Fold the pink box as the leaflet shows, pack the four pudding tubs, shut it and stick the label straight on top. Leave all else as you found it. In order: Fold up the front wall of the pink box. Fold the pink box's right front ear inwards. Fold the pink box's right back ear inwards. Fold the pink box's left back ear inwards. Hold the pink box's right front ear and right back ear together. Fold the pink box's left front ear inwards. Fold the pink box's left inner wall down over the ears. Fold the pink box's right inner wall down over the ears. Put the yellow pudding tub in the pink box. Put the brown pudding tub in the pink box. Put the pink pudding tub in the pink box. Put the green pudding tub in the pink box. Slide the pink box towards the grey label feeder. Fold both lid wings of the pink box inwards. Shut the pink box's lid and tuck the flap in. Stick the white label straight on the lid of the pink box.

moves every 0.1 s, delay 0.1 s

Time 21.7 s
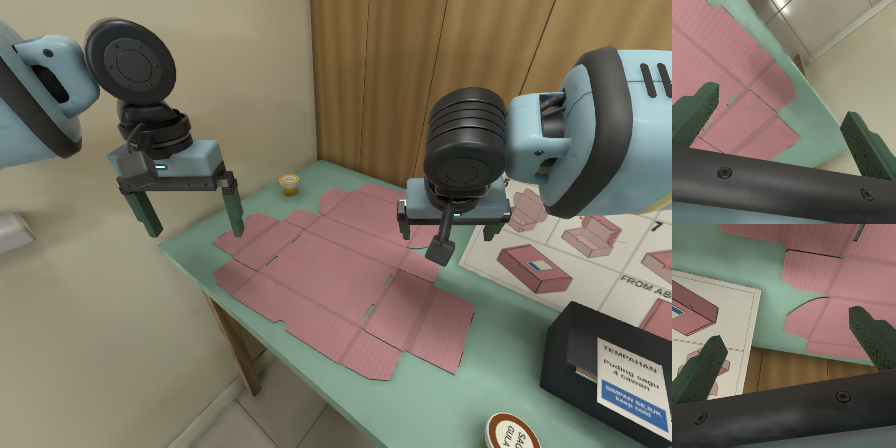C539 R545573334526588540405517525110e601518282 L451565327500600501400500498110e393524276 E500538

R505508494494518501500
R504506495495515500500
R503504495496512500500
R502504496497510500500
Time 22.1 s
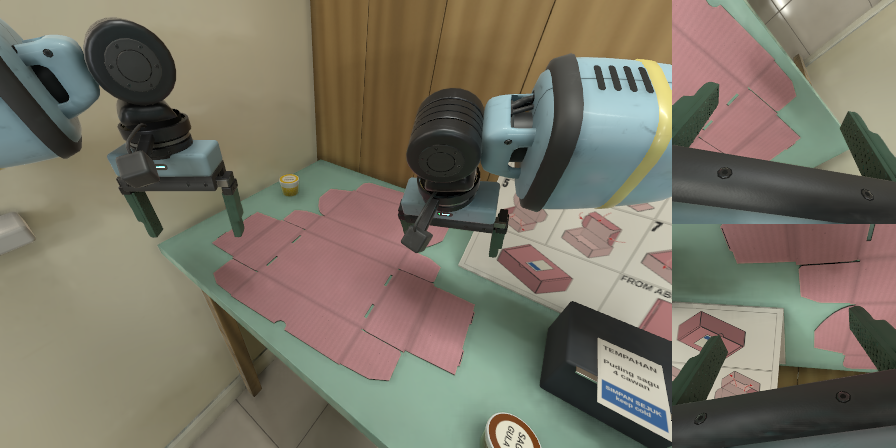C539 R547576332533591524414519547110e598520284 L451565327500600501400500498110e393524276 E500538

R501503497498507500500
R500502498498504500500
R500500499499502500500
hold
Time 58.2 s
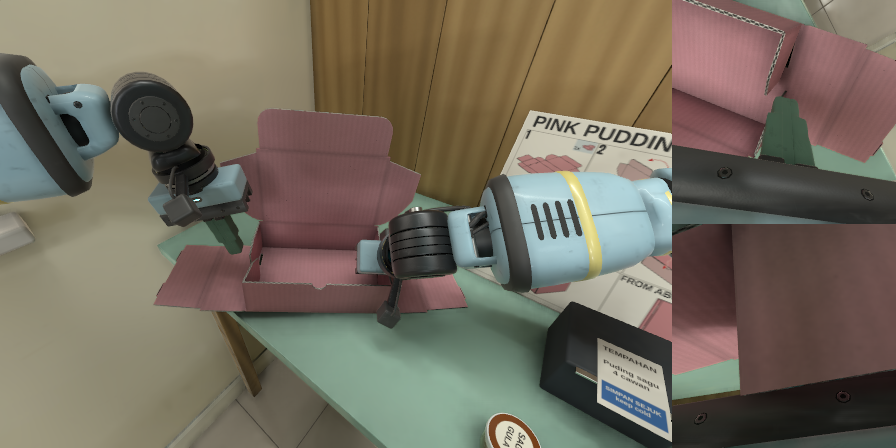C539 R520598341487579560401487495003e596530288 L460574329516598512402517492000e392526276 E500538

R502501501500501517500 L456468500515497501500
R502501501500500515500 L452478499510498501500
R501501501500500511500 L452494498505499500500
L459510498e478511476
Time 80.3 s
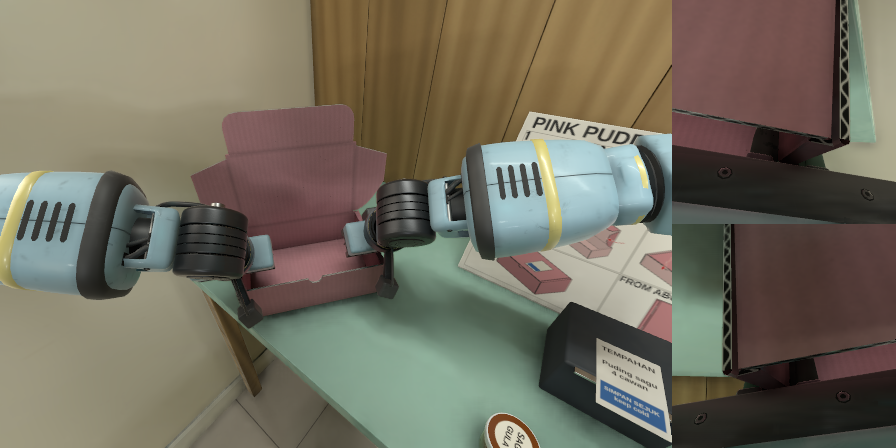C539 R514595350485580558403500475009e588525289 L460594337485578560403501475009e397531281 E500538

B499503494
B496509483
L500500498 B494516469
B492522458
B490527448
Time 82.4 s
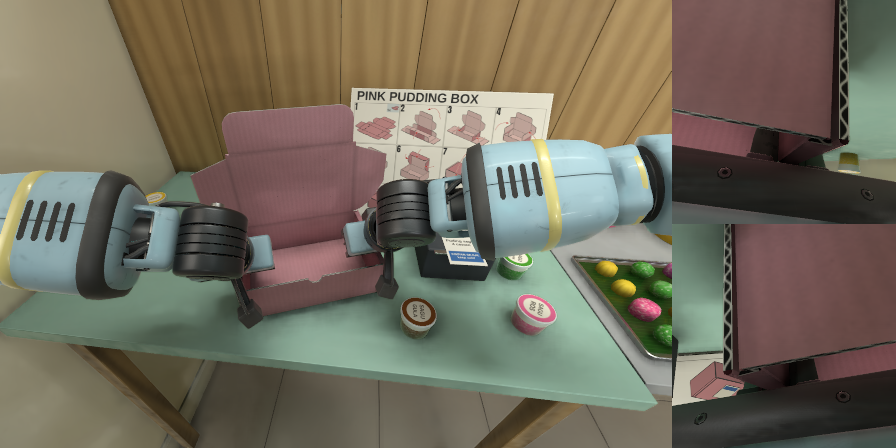C539 R514595350484580558403500475009e588525289 L460594337485578560403501475009e397531281 E500538

R500503500500500500500 L500503500500500500500
R500506500 L500506500
R500507500 L500507500
R500506500 L500506500
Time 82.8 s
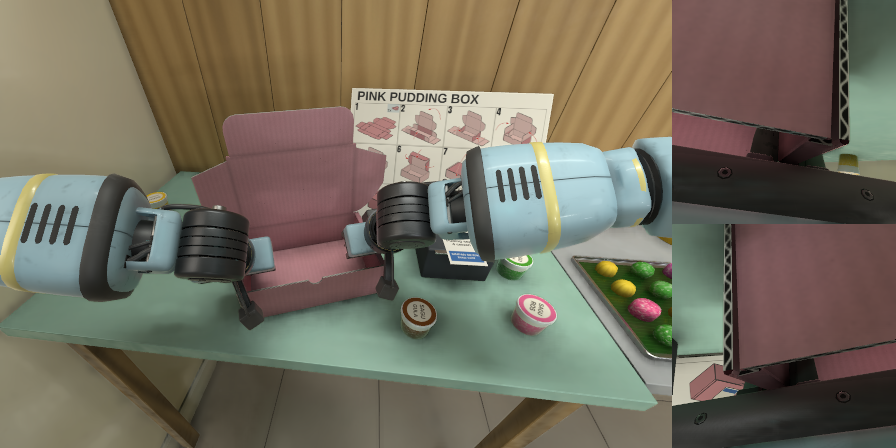C539 R514596350484580558403499475009e588526289 L460595337485578560403501475009e398531281 E500538

hold
R500501500 L500501500
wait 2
E492501
E471504
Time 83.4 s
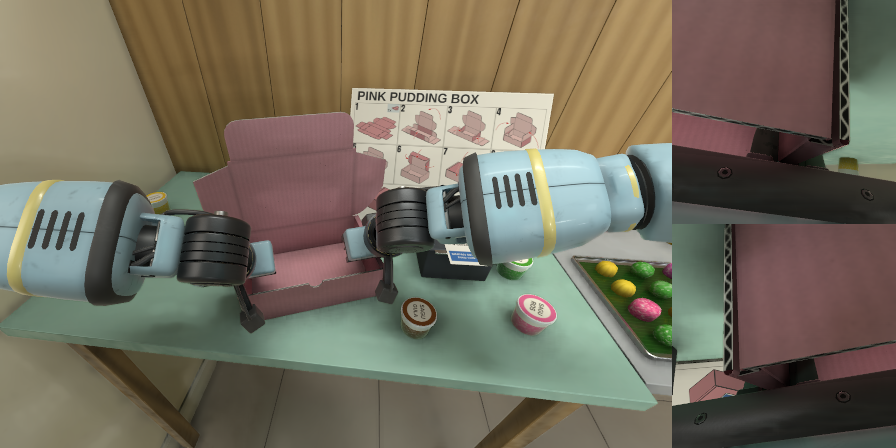C539 R514597350484580558403500475009e588527290 L460597337485578560403501474009e398532281 E500538

E447507
E436509
E448507
hold
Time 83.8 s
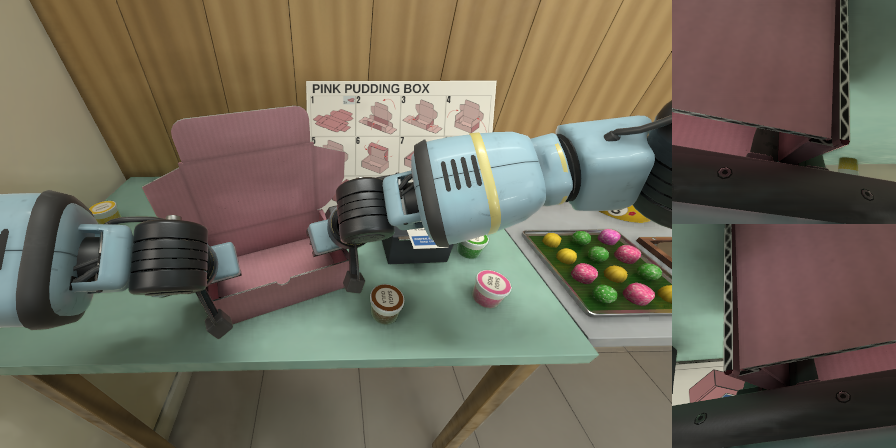C540 R493597350475580555409500458009e576526304 L442596329475578557409501458009e390532263 E490539

hold
hold
hold
hold
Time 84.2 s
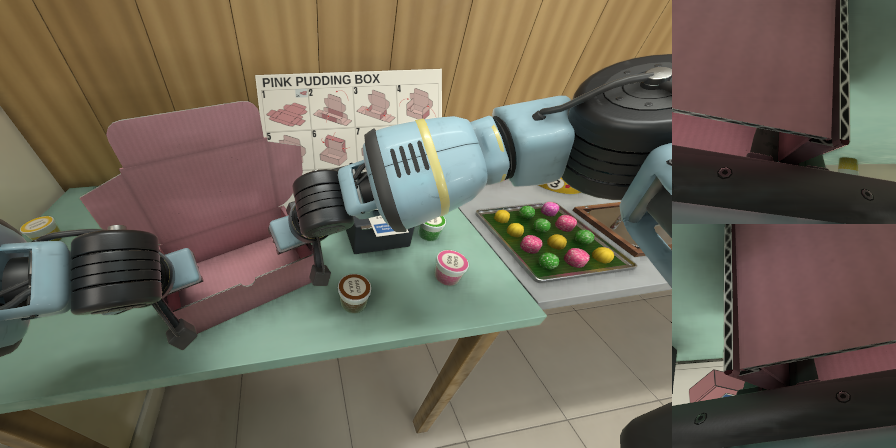C541 R480596349469580552414500449009e568526311 L431596322469578554414501449009e387531251 E484540

hold
R500500500500500500515 L500500500500500500515
hold
hold
hold
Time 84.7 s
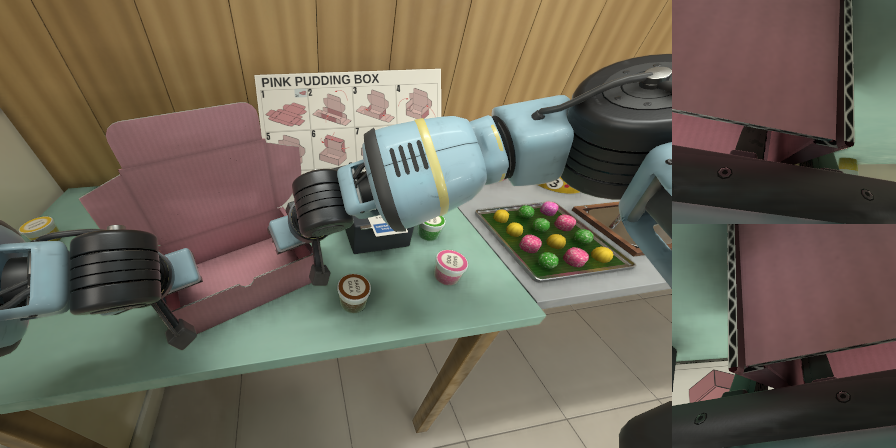C541 R480596349469580552414500449024e568526311 L431596322469578553414501449024e387531251 E484540

R500500500500500500522 L500500500500500500522
R502489496 L502488496
R504474492 L505471491500500500522
R508462487e513475492 L503458486e495477488
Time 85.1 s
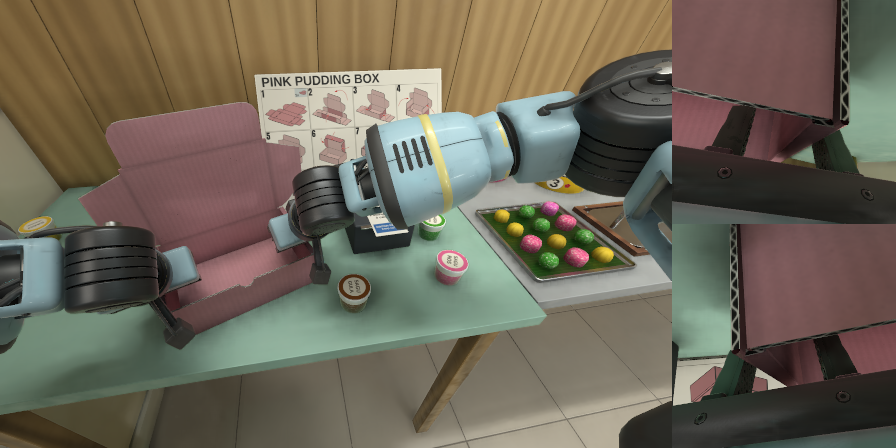C541 R480593347469580552414500449046e569525311 L432593321469579553414501449053e387531250 E484540

R512459482500500500534e516472490 L496456482499498499500e493475483
R515467481496501497500 L480466482497493498500e486482477
R516480481490500494500 L464483484495488496500e483493475
R517492480486499492500 L453495487493486495500e480501473
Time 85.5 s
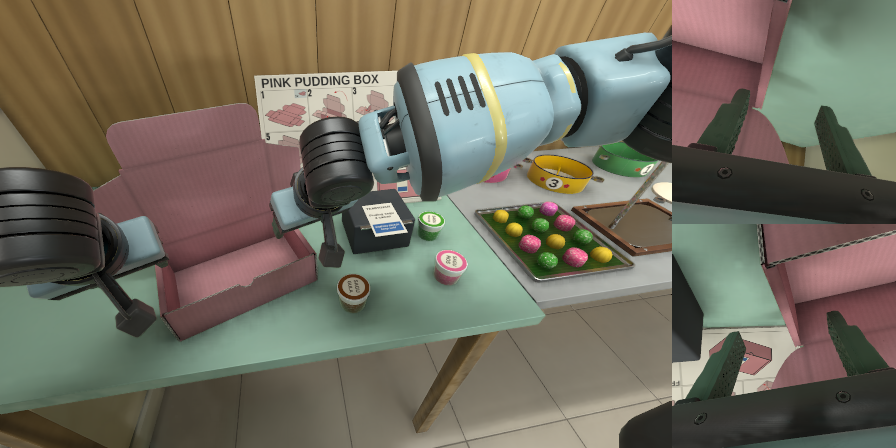C541 R486578340471582549414500449080e575514308 L427577314467580550418501443060e383522244 E484540

R520497479485500492500 L448498487493485495522e480504472
R521500478485500491500 L448499490493485495500e482506474
R522502477485500491500 L448500495493485495500e488505481
R523505477487500493500 L452502510495493496500
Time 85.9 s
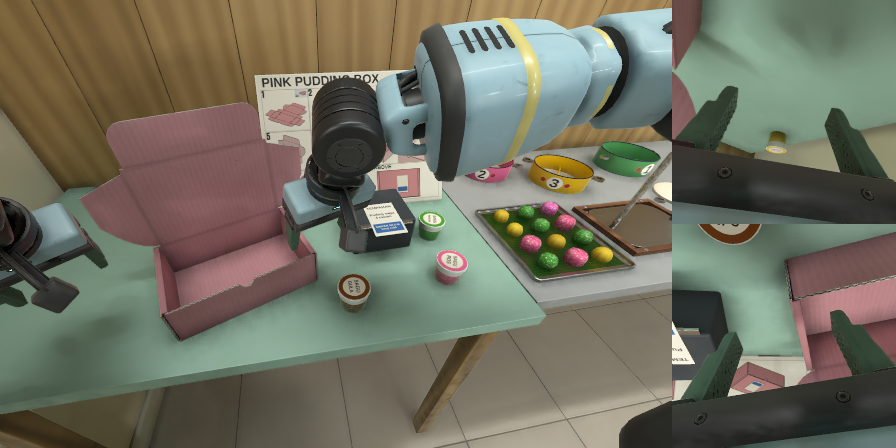C541 R494577331482594530414500449080e579511306 L405576308465588533432501427082e375523232 E484540

R524509476490500494500 L458502526498506498500
R523512477494500496500 L463503537499513500500
R520514479e516502497 L466503543500514501500
R513510486e512500497 L467505544502510502500
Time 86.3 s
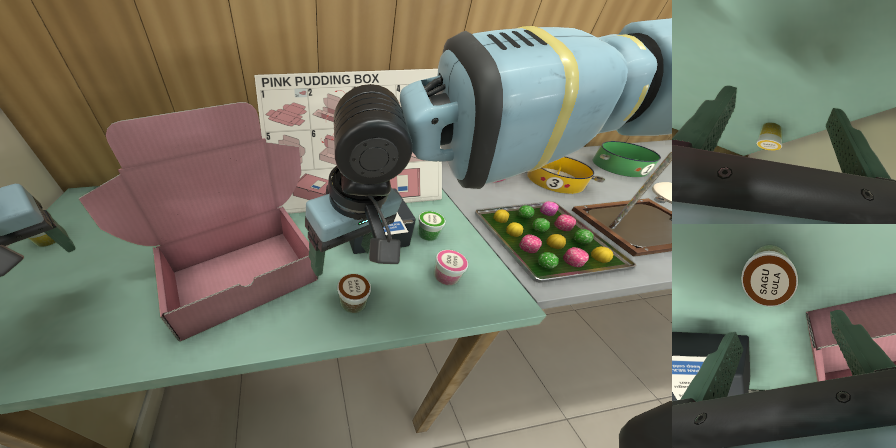C541 R505581321489598518414500448080e585513305 L387577320470590532427500432082e373526230 E484540

R505504494e505498498 L465505542505505504500
Re501500500 L463506540507502505500
L462506540507501506500
L463506538507500506500
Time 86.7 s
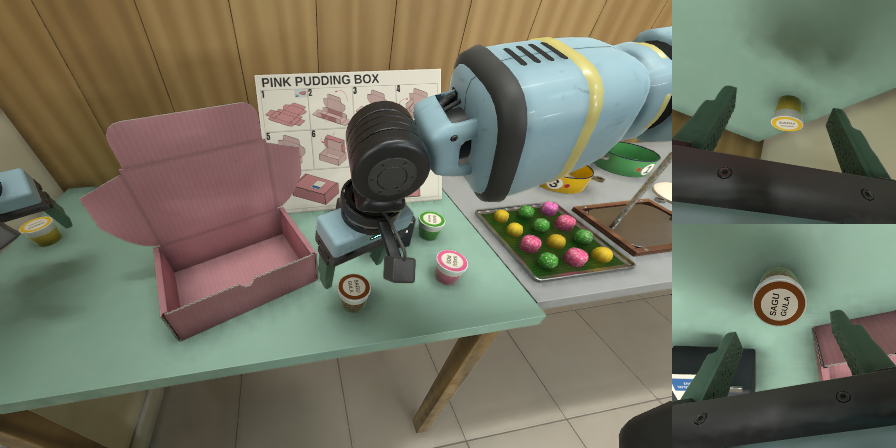C541 R507583318490598518414500448080e588513304 L371579337468586539422500437082e377530238 E484540

L464506537507500505500e516511525
L468505533506500505500e518511525
L473504528505500505500e519510525
L484503519
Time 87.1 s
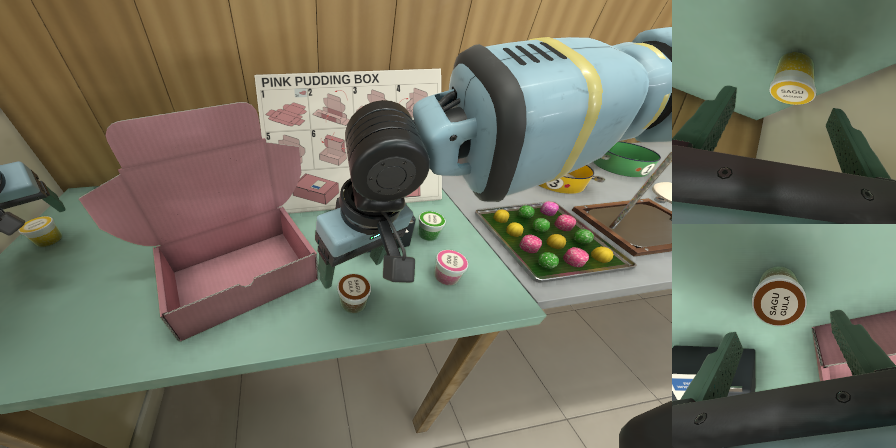C541 R507583318490598518414500449080e587513304 L356581351463581546422500437082e383534248 E484540

L494500509
hold
R500500500
hold
hold
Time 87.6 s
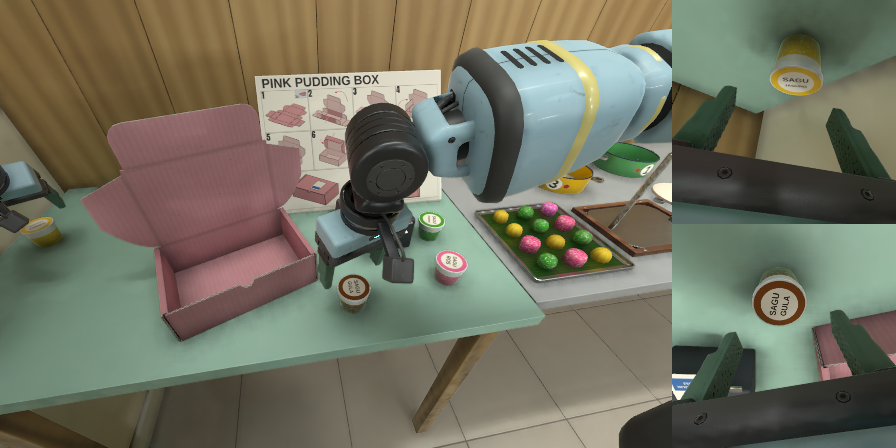C541 R507584319490598518414500449080e587513304 L353582355461579547422500437082e387537252 E484540

L501500501
hold
L501500501
hold
hold
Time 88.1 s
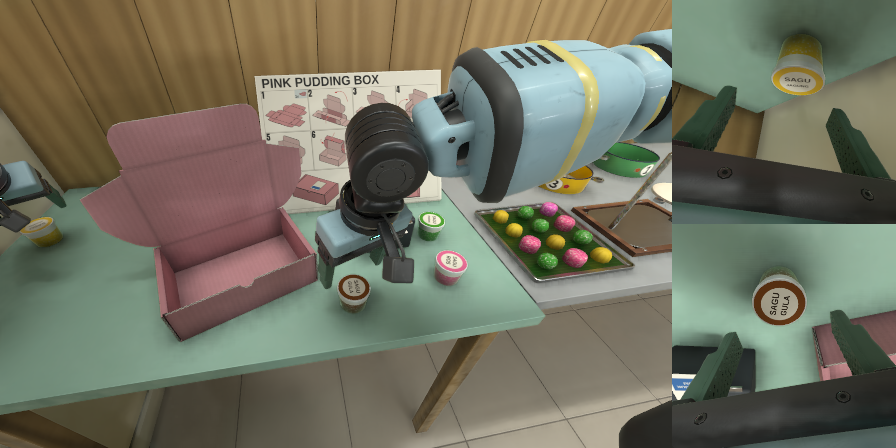C541 R507584319490598518414500449080e587513304 L353582355461579547422500437082e387537253 E484540

R501516498500500500497 L492515502501499500497
R502532497500501500500 L485529503501497500500
R502537498 L486535505
R501531499500500500497e496512505 L492528507500500500497
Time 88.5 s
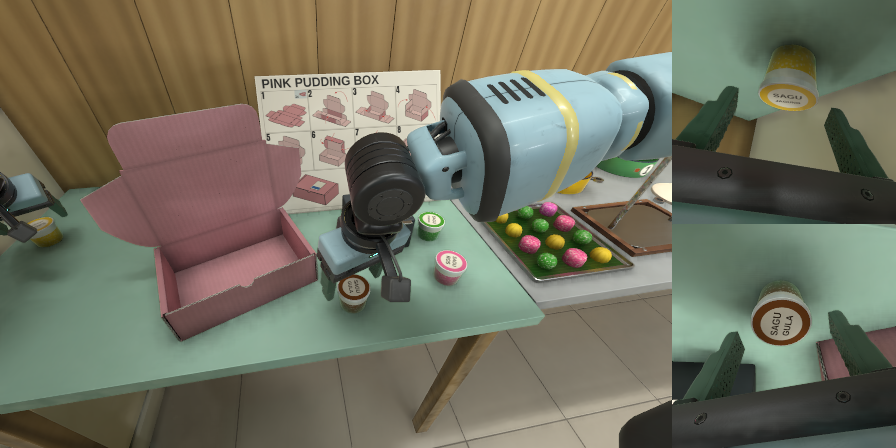C541 R507592318490598518414500449077e587516306 L349590356460579547424500435079e389541254 E484540

R501518499 L496516504
L498505501500500501500
R500499500
R500500500500500500497 L501500500500500500497
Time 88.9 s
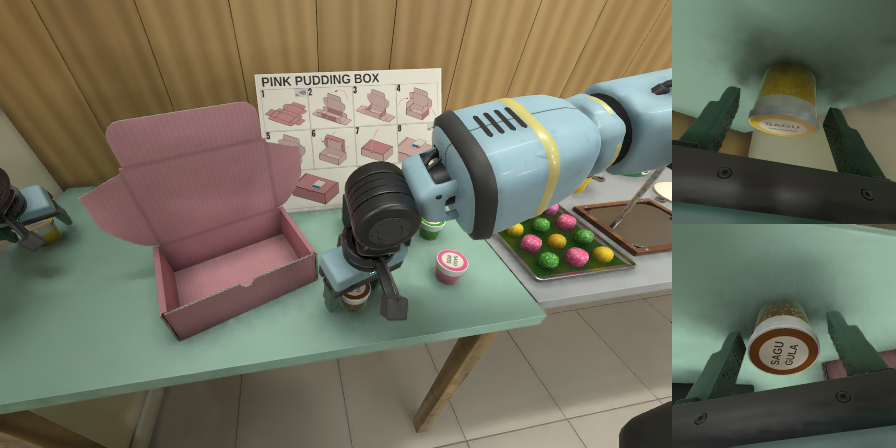C541 R508598318490598518414500449074e586519307 L348595357460579547424500435076e393546258 E484540

hold
R500500500500500500497 L500501500500500500497
hold
R500500500500500500497 L499500499500500500497
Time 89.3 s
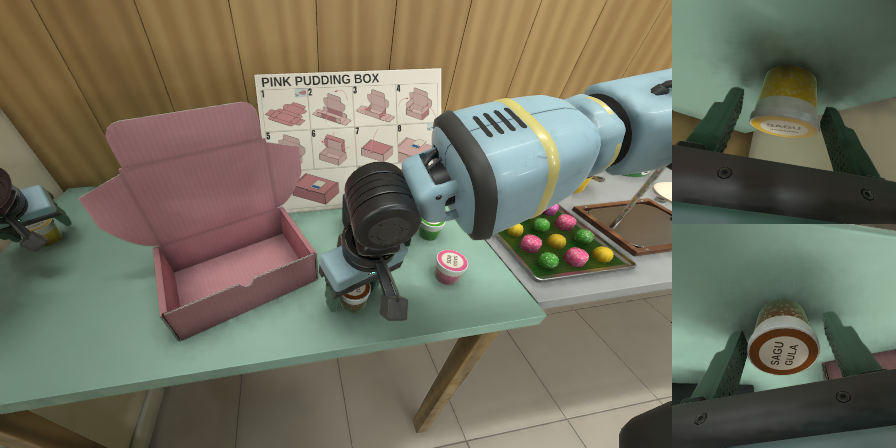C541 R507598318490598518414500449068e586519307 L348596357460579547424500435070e392546258 E484540

hold
R500500500500500500497 L500499500500500500497
hold
R500500500500500500497 L501500500500500500497
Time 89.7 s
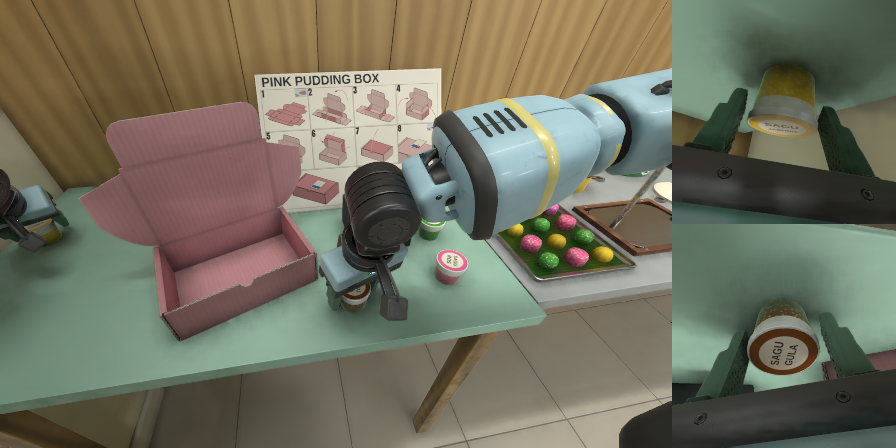C541 R507598318490598518414500449062e586519307 L348595357460579547424500435064e392546257 E484540

L500500500
R500500500500500500497 L499500500500500500497
hold
R500500500500500500497 L500500500500500500497
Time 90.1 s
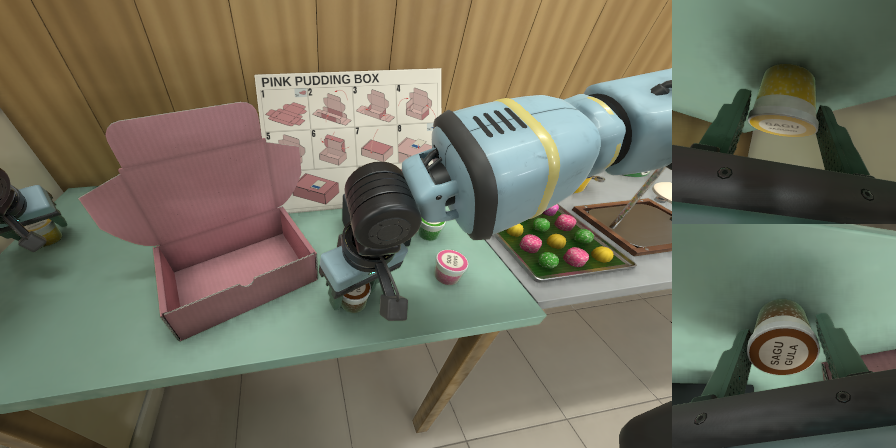C541 R507598318490598518414500449056e586519307 L348595357460579547424500435058e392546258 E484540

hold
R500500500500500500497 L500500500500500500497
hold
L500500500500500500497
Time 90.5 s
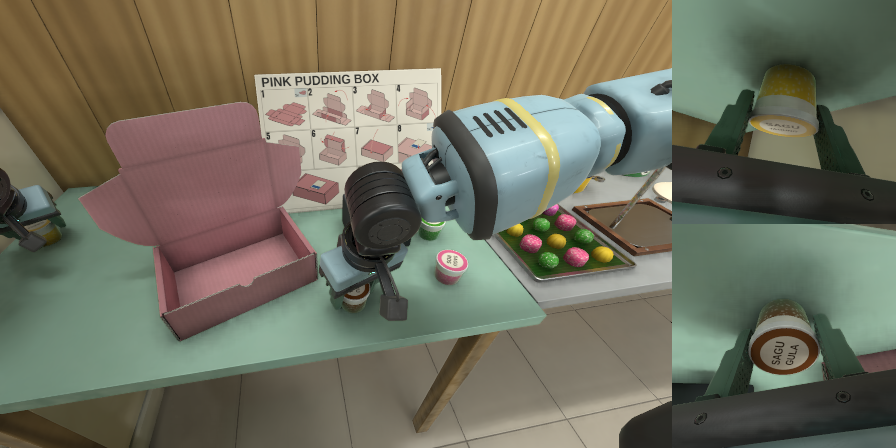C541 R507598318490598518414500449052e586519307 L348595357460579547424500435052e392546258 E484540

R500500500500500500497
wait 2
L507488494500499500497
L515478486500498500500e477477478
L521480477500496500500e474474472
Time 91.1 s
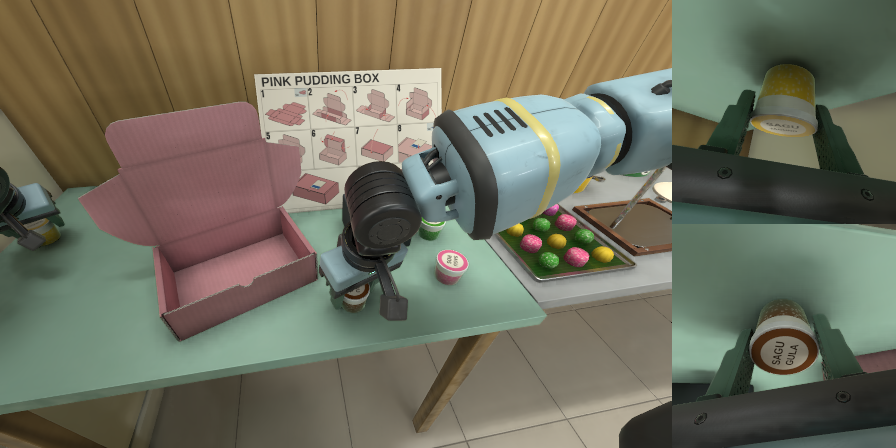C541 R507598318490598518414500449051e586519307 L350592355460579547424500435051e390545256 E484540

L525491470500495500500e475481472
L527496467500494499500e478484472
L531495463500492499500
L535494458499491500500
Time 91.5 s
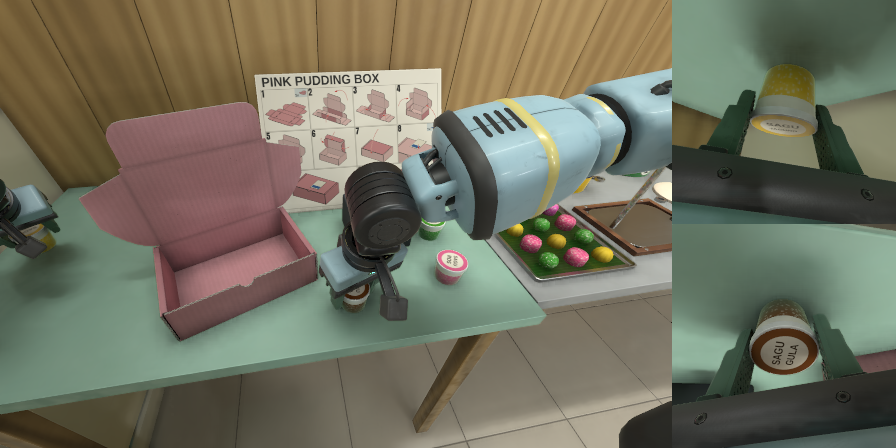C541 R507598318490598518414500449051e586519307 L360588343456579544430500429051e380535244 E484540

L536494456499491500500
L536494457499492499500e490490480
L538492459500492499500e494489486
L540489461499492500500e497490491
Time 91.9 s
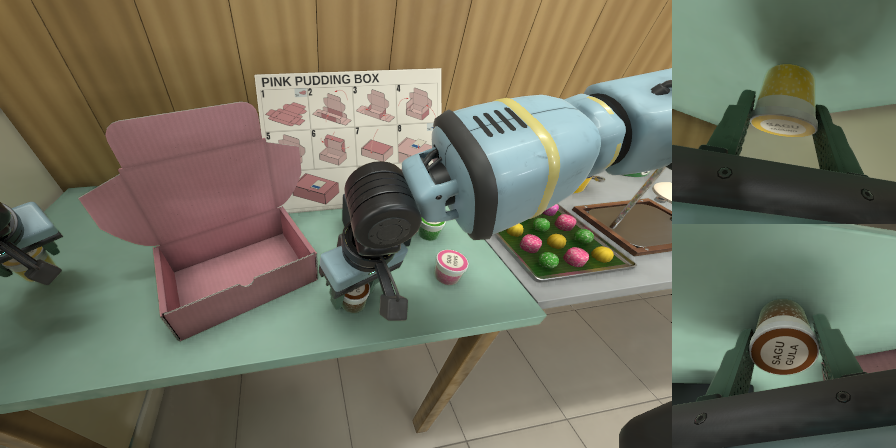C541 R508598318490598518414500449051e586519307 L376585324451579538439500421051e374531234 E484540

L542485465499493500500e501488497
L544484468499494500500
L547483472500496500500
L550485479
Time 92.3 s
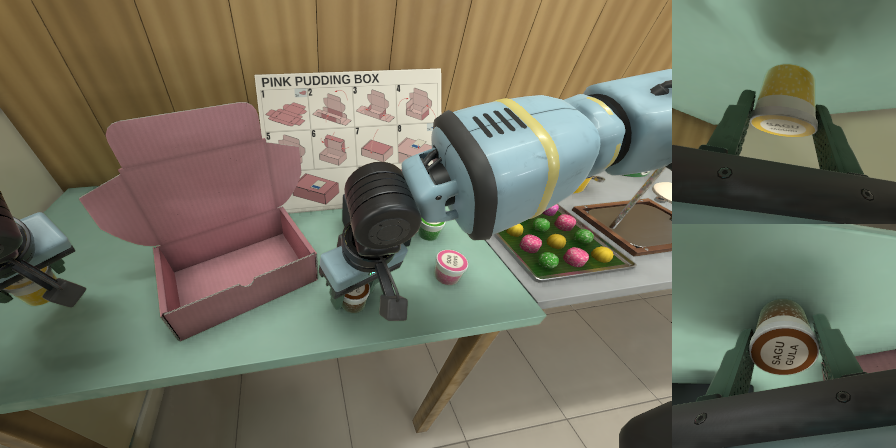C541 R507598318490598518414500449051e586519307 L394579310448578533447500415051e374526232 E484540

L553487489499504500500e517487521
L556490500499510500500e521486525
L556492506499512499500e524489527
L555494510500513499500e526491527
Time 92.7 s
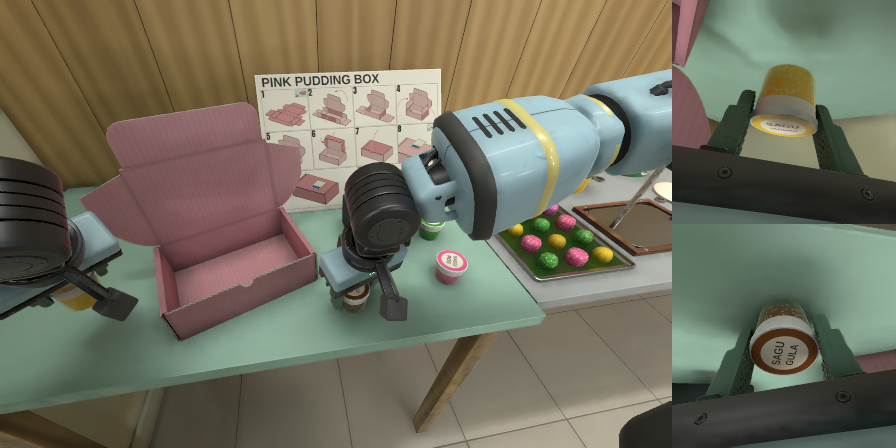C541 R507598318490598518414500449051e586519307 L417574306450578537440500420051e381521240 E484540

L554496516500515500500e527493527
L552497522500517500500e527497526
L549501526500519500500e526501524
L543508525500518499500e523503520
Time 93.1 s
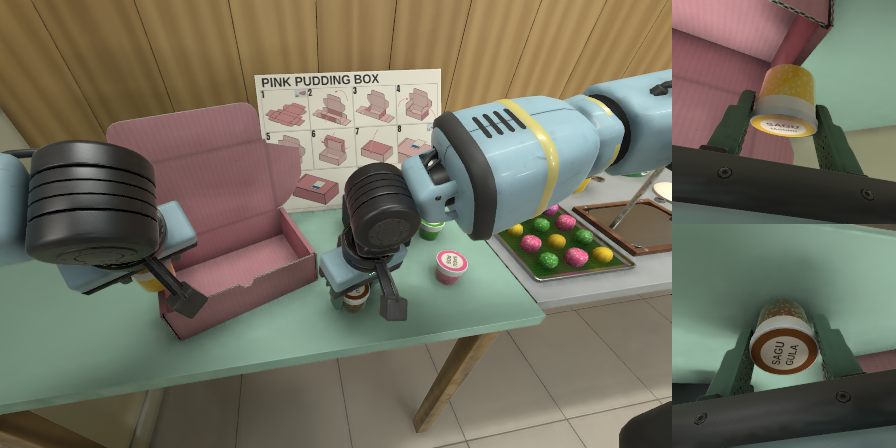C541 R507598318490598518414500449051e585519307 L440573314460579547423500436051e392518252 E484540

L532524518500512499500
L519537511500507500500
L508541505
L502537501
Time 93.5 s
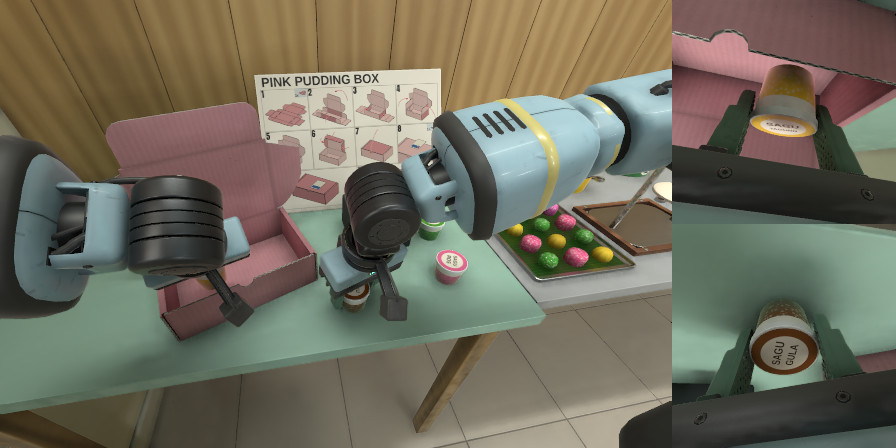C541 R507598318490598518414500449051e586519307 L452584321468579553414500449051e400523260 E484540

L500527499e501512504
L500518499500500500517
hold
hold
